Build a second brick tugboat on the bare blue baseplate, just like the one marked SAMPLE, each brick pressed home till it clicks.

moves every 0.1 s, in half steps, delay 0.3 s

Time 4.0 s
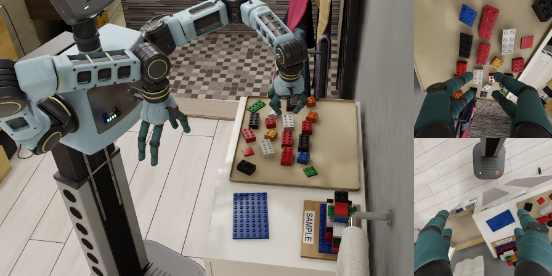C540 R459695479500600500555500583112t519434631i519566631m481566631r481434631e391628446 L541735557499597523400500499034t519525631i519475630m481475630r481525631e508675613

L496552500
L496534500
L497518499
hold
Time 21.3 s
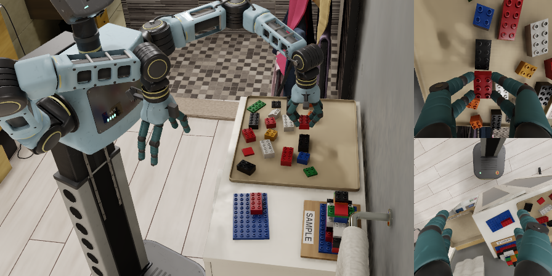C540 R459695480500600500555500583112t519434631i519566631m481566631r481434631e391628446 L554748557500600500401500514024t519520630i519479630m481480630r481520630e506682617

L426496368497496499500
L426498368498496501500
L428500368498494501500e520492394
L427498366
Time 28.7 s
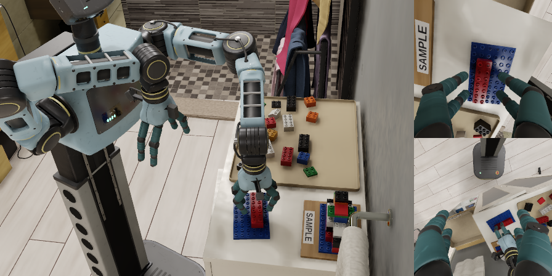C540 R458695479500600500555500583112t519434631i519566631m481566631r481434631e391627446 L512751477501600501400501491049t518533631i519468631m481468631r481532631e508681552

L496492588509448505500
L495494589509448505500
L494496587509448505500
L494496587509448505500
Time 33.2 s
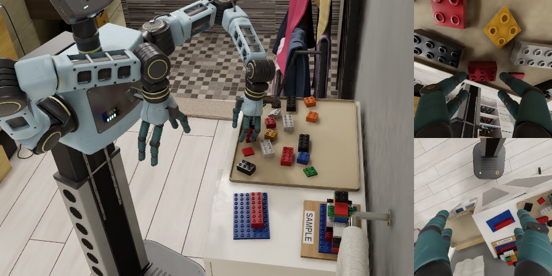C540 R459695479500600500555500583112t519434631i519566631m481566631r481434631e391628446 L508757560474596494525501403054t518535631i519465631m481465631r481535631e495685632

Lt500492497i500512497m500508497r500492497
Lt500479493i500532488m500525489r500475489
Lt500468486i500548475m500537477r500463477
Lt500465484i500550471m500534477r500466477
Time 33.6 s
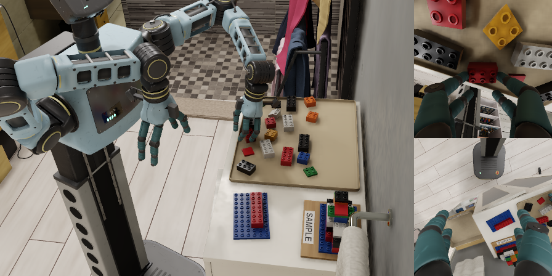C540 R459695479500600500555500583112t519434631i519566631m481566631r481434631e391627446 L508758559474596494525500403044t518529632i519469632m481477631r481523631e495685632

Lm500523484r500478484
Lt500467485m500522485
hold
hold
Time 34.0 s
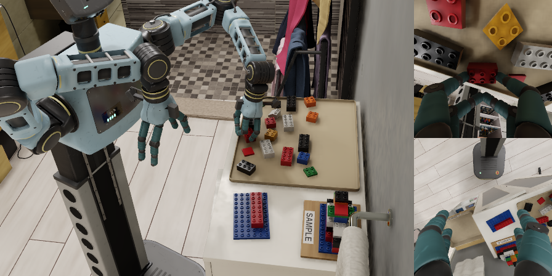C540 R459695479500600500555500583112t519434631i519566631m481566631r481434631e391628446 L508758559474596494525500403040t518527630i519470631m481495624r481505624e495685632

L498490501
L497478499
L497460499
L497448493500502500500
L495446474500504500500
L492450451500506500500
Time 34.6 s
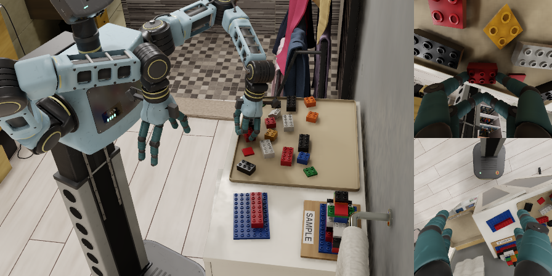C540 R459695479500600500555500583112t519434631i519566631m481566631r481434631e391628446 L508757560474596494525500403040t518527630i519470631m481495624r481505624e495685632

L489460418500508500500e554472433
L486468391500510500500e570464403
L483478373500512500500
L481486364502512499500
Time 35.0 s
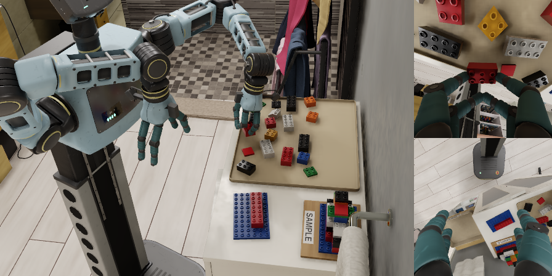C540 R459695480500600500555500583112t519434631i519566631m481566631r481434631e391628446 L507750558475597494524500403040t518527630i519470631m481495624r481505624e496684631

L479490359500514500500
L478494357500516500500
L479498354498516501500
L479500354498516501500
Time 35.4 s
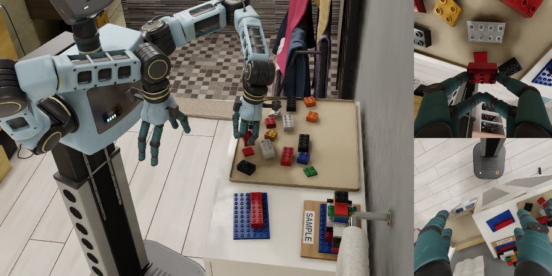C540 R459695479500600500555500583112t519434631i519566631m481566631r481434631e391628446 L506745538474597497517501402040t518527630i519470631m481495624r481505624e508678614

L479500354497516499500
L477500355497514499500e493500346
L478502357497514499500e481506354
L480504361497512499500
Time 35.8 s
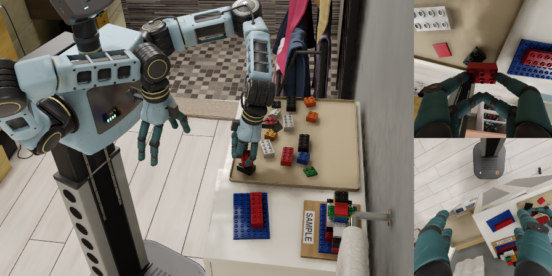C540 R459695479500600500555500583112t519434631i519566631m481566631r481434631e391628446 L503745515473596500508502400040t518527630i519470631m481495624r481505624e515676590

L483508373497510499500
L483512388497508499500
L487520412
L490526435499504498500
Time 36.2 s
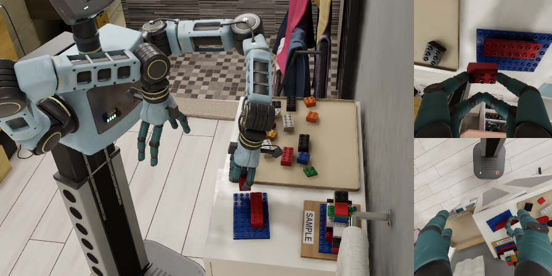C540 R459695479500600500555500583112t519434631i519566631m481566631r481434631e391628446 L501745492473596502500502400040t518527630i519470631m481495624r481505624e513677566

L494526461
L497524482
L499516494497500499500
hold
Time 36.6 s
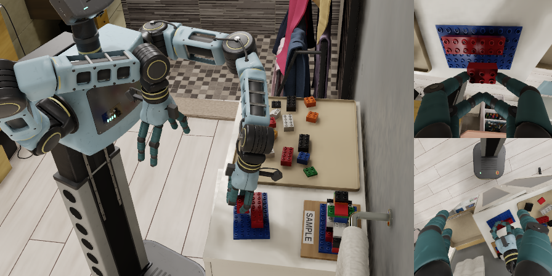C540 R458695479500600500555500583112t519434631i519566631m481566631r481434631e391628446 L499747476473596503496502400040t518527630i519470631m481495624r481505624e507681550

hold
Li499550471
hold
hold
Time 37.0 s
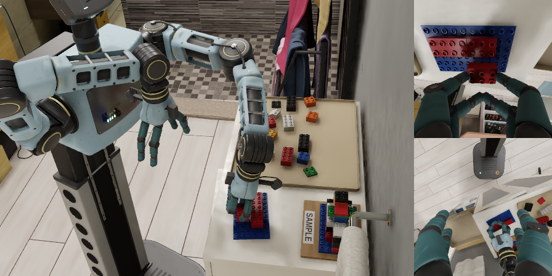C540 R458695479500600500555500583112t519434631i519566631m481566631r481434631e391628446 L498750473474596503496502400040t518527630i519470631m481495624r481505624e505683547

L499498503i499550470
hold
L501498506
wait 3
Li499550470
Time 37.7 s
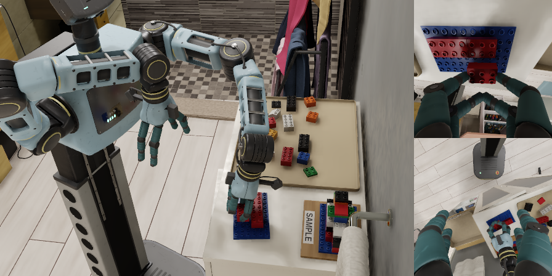C540 R458695479500600500555500583112t519434631i519566631m481566631r481434631e390628446 L499751474474596503496502400040t518527630i519470631m481495624r481505624e505683547

Li499550470
Li499550470
L499500503i499550470
L501504502501500497500t501468486i499550470
L501510502501498497500i499550470
L501518502i499550470
L499522503i499550470
L501522502i499550470
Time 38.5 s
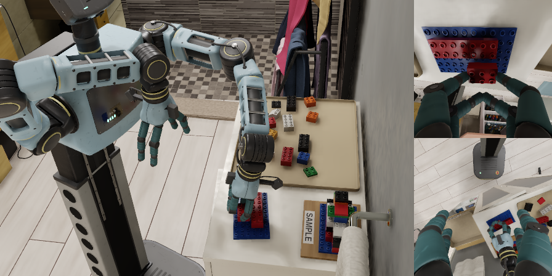C540 R458695479500600500555500583112t519434631i519566631m481566631r481434631e391628446 L499751474474597503496502400040t518527630i519470631m481495624r481505624e505683547

L501516502i499550470
L503510501i499550470
L501506502i499550470
Li499550470
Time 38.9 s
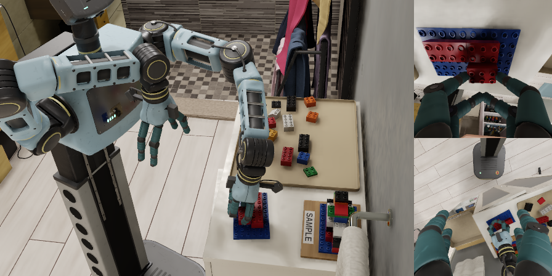C540 R458695479500600500555500583112t519434631i519566631m481566631r481434631e391628446 L499754474475597503497502400040t519527630i519470631m481495624r481505624e505684547

Li499550470
hold
hold
hold
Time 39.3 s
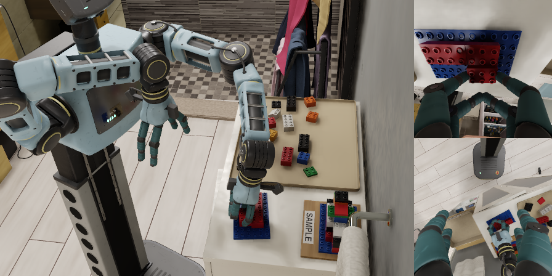C540 R458695479500600500555500583112t519434631i519566631m481566631r481434631e391628446 L500756474475597503497502400040t519527630i519470631m481495624r481505624e505685546

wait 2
L499500503498502501500
L499500503499504503500
L499502503
L499504503
L499510503
L499514503
L497522503
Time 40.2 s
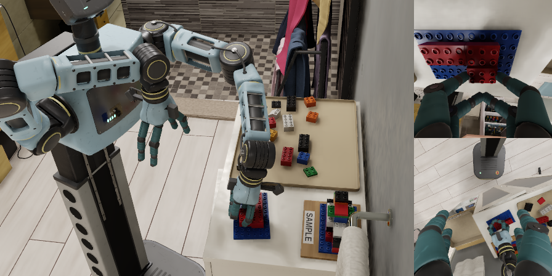C540 R458695479500600500555500583112t519434631i519566631m481566631r481434631e391628446 L500756474474596503495502400040t519527630i519470631m481495624r481505624e505686546

L497528503
L497528503
hold
Lt500467485i500550472
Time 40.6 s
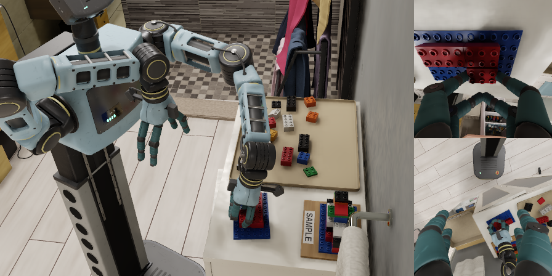C540 R458695479500600500555500583112t519434631i519566631m481566631r481434631e391628446 L500757474474597503495502400040t519527630i519470631m481495624r481505624e504686546

hold
hold
L499510503t500482495i500529490m500512493r500488493
L499500503t500501500i500501500m500499500r500501500
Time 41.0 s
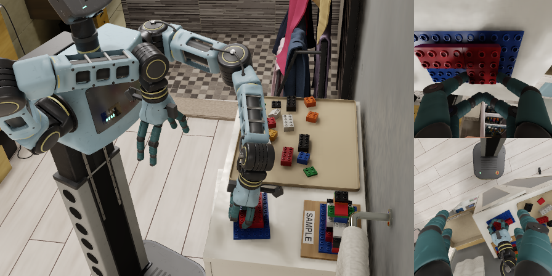C540 R458695479500600500555500583112t519434631i519566631m481566631r481434631e391628446 L500758474475597503495502400040t519527629i519470631m481495624r481505624e504687546

L499498503t500502500i500498500m500498500r500502500
Lt500504500i500497500m500496500r500504500
Lt500509501i500492500m500482504r500518504
L497498503t500510501i500492500m500478505r500522505
Lt500504501i500496500m500480505r500521505
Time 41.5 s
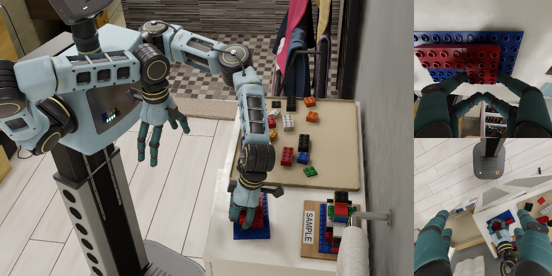C540 R459695479500600500555500583112t519434631i519566631m481566631r481434631e391628446 L500758474474597503495502400045t519529629i519468631m481492625r481507625e504687546

Lt500499501i500502500m500487503r500514503
Lm500492502
L499498503m500495501r500504501
L499490503r500503500
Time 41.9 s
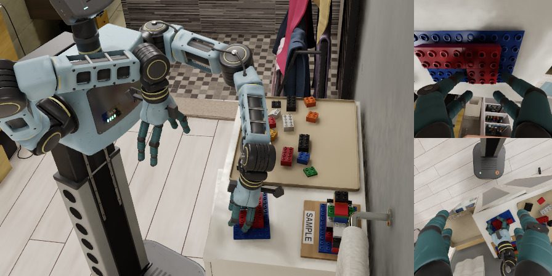C540 R458695479500600500555500583112t519434631i519566631m481566631r481434631e390628446 L500758474474596503495502400060t519537631i519461631m481472630r481528630e504687546

L499478503i500501500r500502500
L502460506500496500500
L506450515500492500500t500494500i500506500m500506500r500494500
L520446537500488500500t500488500i500512500m500512500r500488500
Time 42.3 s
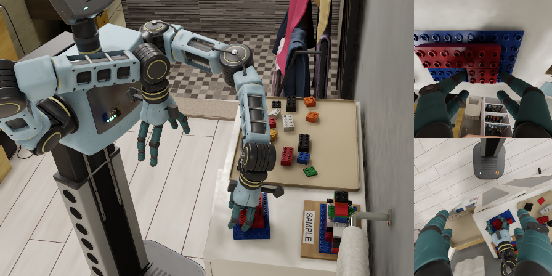C540 R459695479500600500555500583112t519434631i519566631m481566631r481434631e390628446 L500757474474596503495502400055t519535631i519464631m481466631r481534631e504687546

L535452561498484501500t500488500i500512500m500512500r500488500
L553462588498478501500t500499500i500502500m500502500r500499500
L564472610498472501500t500490497i500515496m500515496r500485496e542472615
L571482622500466500500t500497500i500504500m500503500r500496500
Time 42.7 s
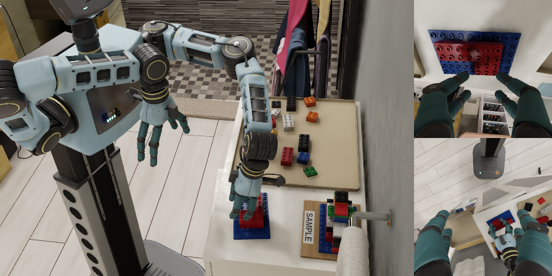C540 R458695479500600500555500583112t519434631i519566631m481566631r481434631e390628446 L501750477474597502500502400040t519527631i519471631m481473631r481528631e506683549

L574488627500462500500t500489497i500514496m500515495r500486496
L574494627500458500500t500501501i500498501m500499501r500502501
L574498627502458499500i500497502m500496502r500504502
L573500625502460499500
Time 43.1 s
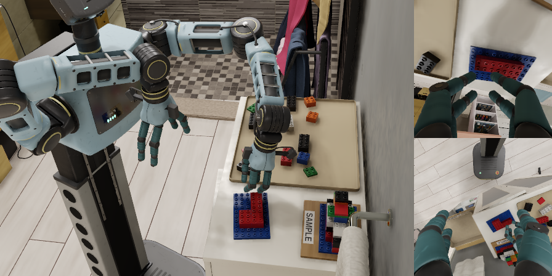C540 R459695479500600500555500583112t519434631i519566631m481566631r481434631e390628446 L510746491474597497513500401023t519520630i519481629m481482630r481518629e513678567

L571502622502464499500
L565508611500470500500m500498500
L558514599500474500500
L545520579502480499500
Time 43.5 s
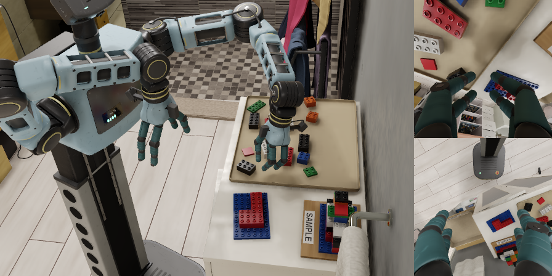C540 R459695479500600500555500583112t519434631i519566631m481566631r481434631e390628446 L524745513476597490537500407024t519520631i519480631m481480631r481520631e515677588

L532524560502486499500
L519526535502492499500e494502518
L510522518
hold
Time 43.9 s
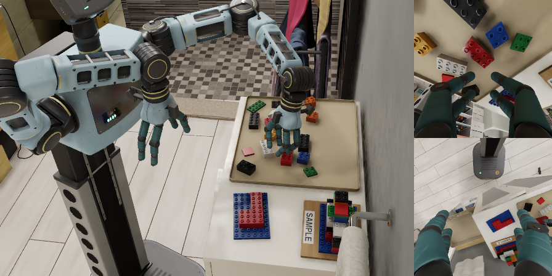C540 R459695480500600500555500583112t519434631i519566631m481566631r481434631e390628446 L533747528478597487550500414025t519521631i519479631m481479631r481521631e512679602

L498506501
hold
hold
hold
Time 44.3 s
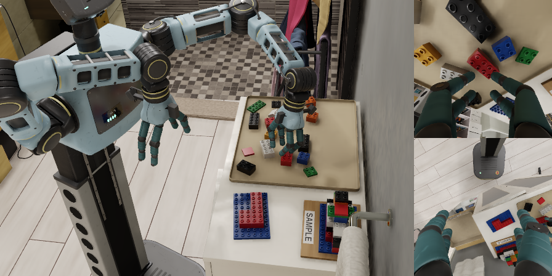C540 R459695479500600500555500583112t519434631i519566631m481566631r481434631e391628446 L535751532478597486552500415025t519521631i519479631m481479631r481521631e512680605

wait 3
L495500498
hold
hold
L497498499
hold
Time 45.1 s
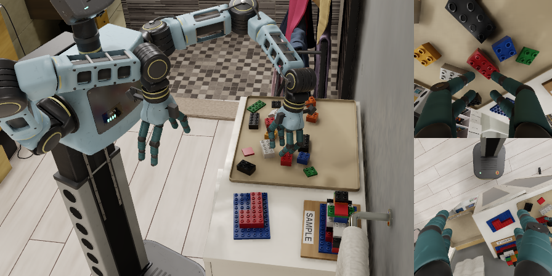C540 R459695479500600500555500583112t519434631i519566631m481566631r481434631e391628446 L535751532478597487552500415025t519521631i519479631m481479631r481521631e512680605

hold
L500504500
L499510498
L499516498
L499518498t500495500i500506500m500505500r500494500
L498514501
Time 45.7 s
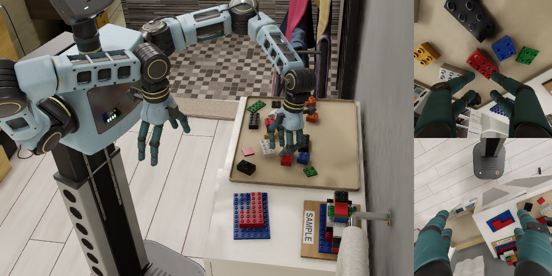C540 R459695479500600500555500583112t519434631i519566631m481566631r481434631e391628446 L535752531478597487552500415025t519521631i519479631m481479631r481521631e512680604

L498510501t500495500i500506500m500505500r500494500
Lt500497499i500505498m500504499r500495498
Lt500490496i500516493m500516494r500484493
Lt500487495i500520491m500519492r500481491
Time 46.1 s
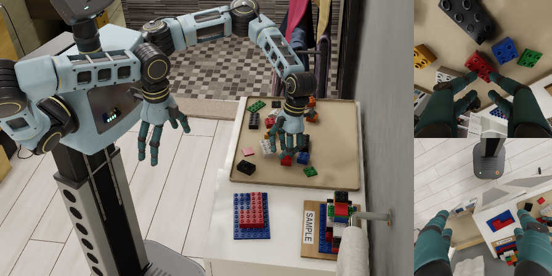C540 R459695479500600500555500583112t519434631i519566631m481566631r481434631e391628446 L535754531478597487552500415016t519516631i519484631m481483631r481516631e512681604

L497500499t500488495i500518492m500513494r500487494
Lt500490496i500515494m500505498r500495498
Li500516494m500506498r500494498
Lt500489496i500518493m500507497r500493497
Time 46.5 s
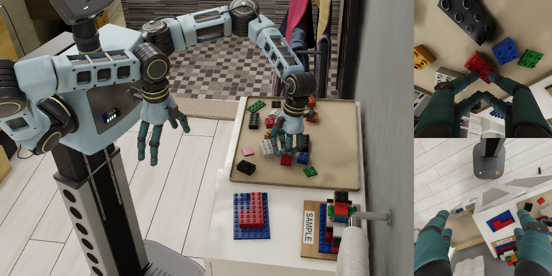C540 R459695479500600500555500583112t519434631i519566631m481566631r481434631e391628446 L535755531478597487552500415014t519515631i519485631m481494628r481505627e512681604

Lt500488495i500519492m500508496r500492496
L497500499498498501500
Lt500489496i500517493m500507497r500493497
Lm500506497r500494497
L497496499500500500500t500490496
L497490499i500516493
L497482499t500492497i500514495m500503499r500497499
L498474501t500495499i500509497m500499501r500501501
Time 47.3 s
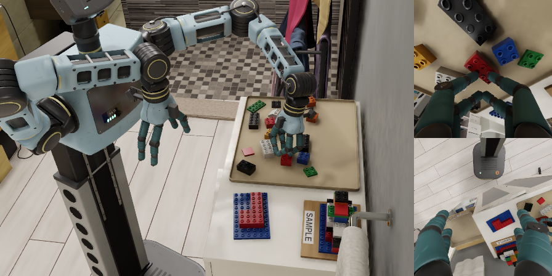C540 R459695480500600500555500583112t519434631i519566631m481566631r481434631e391628446 L535755531478597486553500415014t519515631i519485631m481493628r481505628e512681604

L495464498t500496499i500507498m500497501r500503501
L491454495500498500500
L480448478500496500500
L464452457500494500500i500506498m500499500r500501501
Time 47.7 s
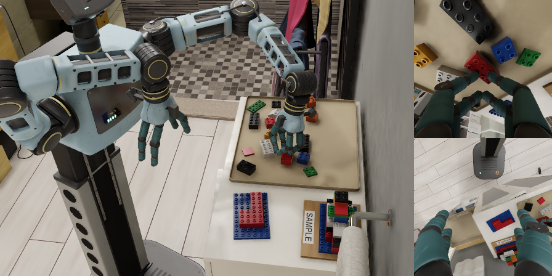C540 R459695479500600500555500583112t519434631i519566631m481566631r481434631e391628446 L535753531478597486553500415014t519515631i519485631m481493629r481506628e512680604

L444460430500492500500
L427472410500490500500
L416482395500486500500
L408488387500486500500e512484417
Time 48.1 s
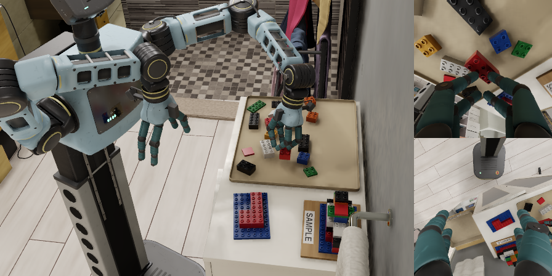C540 R459695480500600500555500583112t519434631i519566631m481566631r481434631e391628446 L533745528478597486554500416014t519515631i519485631m481490629r481508629e512678604

L408494385500484500500i500507498e508482407
L406498388500486500500t500495498i500508497m500501499r500498499
L413504393500486500500t500494498i500509497m500503499r500497499
L419508402500488500500i500510496m500503499r500497498
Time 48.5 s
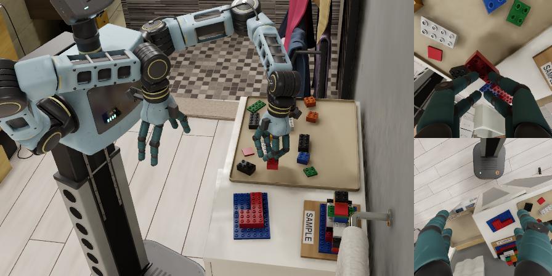C540 R459695479500600500555500583112t519434631i519566631m481566631r481434631e391628446 L522742513480597485560500420014t519515631i519485631m481490629r481509630e514676594

L432514416498490501500t500493498i500512496m500504499r500496498
L446520434498492501500i500512495
L461524456
L478522474i500511496m500501499r500498499
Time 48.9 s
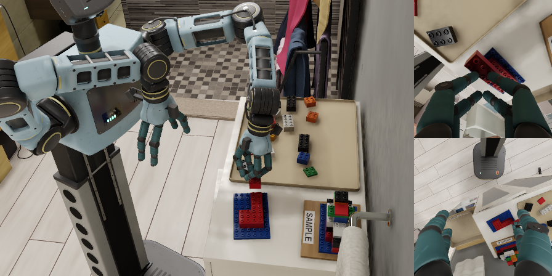C540 R459695479500600500555500583112t519434631i519566631m481566631r481434631e391628446 L508742495481597484566501425014t519515631i519485631m481492628r481507629e514674578

L490518491t500495498i500508497m500499500r500501500
Lt500497499i500505498m500496501r500503501
hold
hold
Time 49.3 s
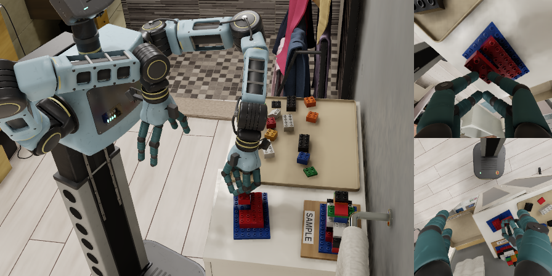C540 R458695479500600500555500583112t519434631i519566631m481566631r481434631e391628446 L501746486481597484568501427014t518515631i519485631m481493628r481506628e513675570

L498500501499500498500
Lt500496499i500506498m500500501
Lm500501500
hold
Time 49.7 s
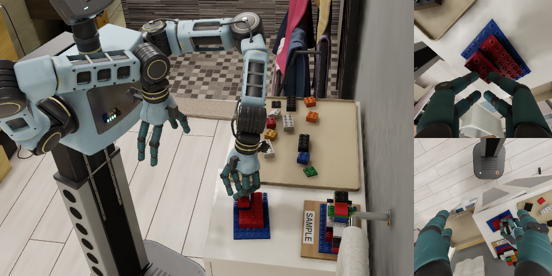C540 R459695479500600500555500583112t519434631i519566631m481566631r481434631e390628446 L501747485481597483568501427014t518515631i519485631m481489629r481509629e513676569

hold
hold
Li500505498m500499500
L499498503
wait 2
L500502504
L500508504497498499500
L498514505
L499520503
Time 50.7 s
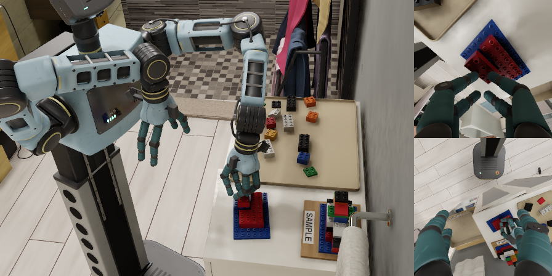C540 R459695479500600500555500583112t519434631i519566631m481566631r481434631e391628446 L501747485482597483568500427014t518515631i519485631m481489629r481509629e513676569

L500520500
L501518497
L501512497
L499508498
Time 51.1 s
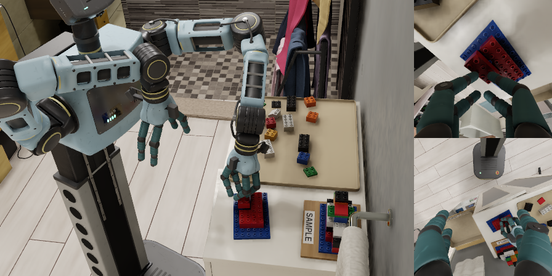C540 R459695479500600500555500583112t519434631i519566631m481566631r481434631e391628446 L501749486482597482569499427014t518515631i519485631m481489629r481509629e514677570

hold
L498502501
hold
hold
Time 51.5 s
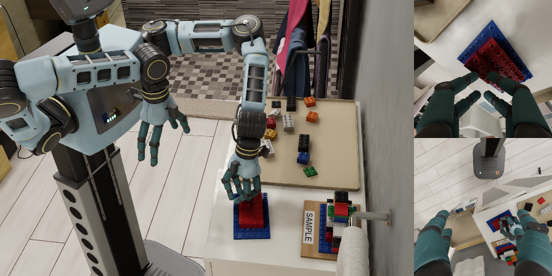C540 R459695479500600500555500583112t519434631i519566631m481566631r481434631e391628446 L501752485482597482569499427014t518515631i519485631m481489629r481509629e514678569

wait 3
L500500500
L500502500
L500504500
L498506501
L498510501
L498514501
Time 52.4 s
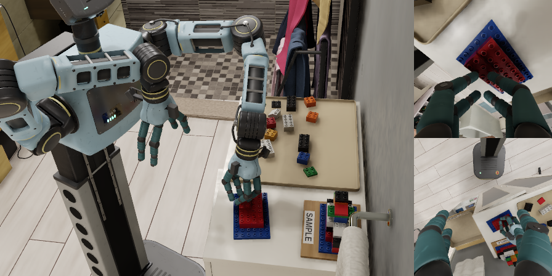C540 R459695479500600500555500583112t519434631i519566631m481566631r481434631e391628446 L502752485482597482569499427014t518515631i519485631m481489629r481509629e514678569

L498522501
L496530500501500502500i500507498m500501500r500499500
L496532500t500495498i500509497m500504499r500497499
L498530501t500492497i500513496m500507497r500494497
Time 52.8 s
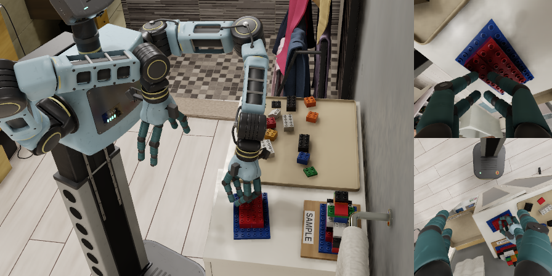C540 R458695479500600500555500583112t519434631i519566631m481566631r481434631e391628446 L501753485482597482569499427014t518515631i519485631m481489629r481509629e514679569

Lt500490496i500517494m500510496r500491496
L498524501499500503500t500486494i500522491m500513493r500487493
Lt500483493i500526489m500515492r500485492
Lt500482492i500527487m500517490r500483490
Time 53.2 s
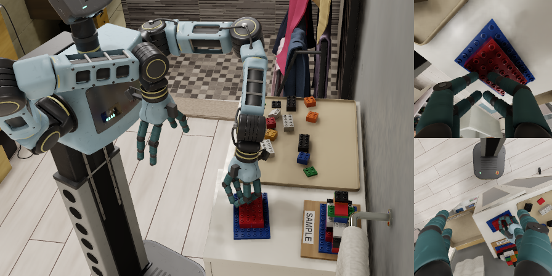C540 R458695480500600500555500583112t519434631i519566631m481566631r481434631e391628446 L501754485483597482569499428014t518515630i519485630m481492628r481507628e513680568

Lt500481492i500529486m500518490r500482490
L498518501t500482493i500526488m500515492r500485492
L499506503t500490497i500515495m500505498r500496498
L501500502t500499500i500501500m500492502r500509502
Lt500503501i500496501m500488503r500514503
L499494503t500504501i500496501r500512503
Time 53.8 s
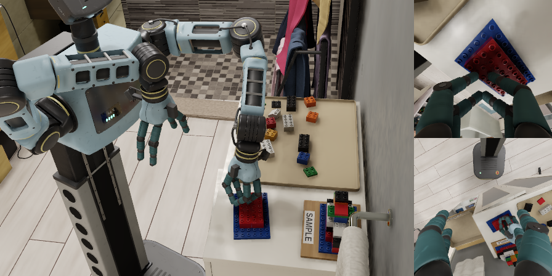C540 R458695480500600500555500583112t519434631i519566631m481566631r481434631e391628446 L501754485483597482569499428014t518515630i519485630m481494628r481505628e513680568

L497486503t500505501i500496501
L498474510498502501500i500496502
L502462519498504501500t500501500i500499500e502478521
L509460542499508503500t500507500i500492500m500492500r500509500
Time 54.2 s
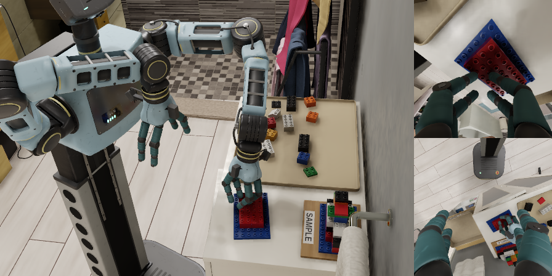C540 R459695479500600500555500583112t519434631i519566631m481566631r481434631e391628446 L502754485482597482569499428017t518517631i519484630m481484630r481515630e514680568

L519464570497510503500i500493500
L529472599496514506500
L534480620496518506500m500497500
L537488632495524509500r500501500
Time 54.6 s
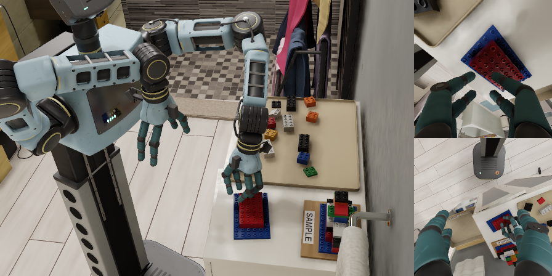C540 R458695479500600500555500583112t519434631i519566631m481566631r481434631e390628446 L502749489481596481567499426029t518523631i519478631m481478631r481522631e514677572

L537494638495528509500
L537498638496532510500
L538500640495536513500
L538500640496538515500e468512594
